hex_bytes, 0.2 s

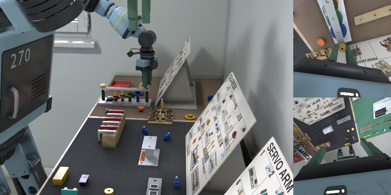R -16 121 857, 0 100 0, -24 0 -97, 110. L 3 498 1523, -1 100 0, 58 1 81, 23. Base. Camera 600, 0 35 94, 100 0 0

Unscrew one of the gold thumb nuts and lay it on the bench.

8008008008008008000007EB7C97587FF801852E2D800800800
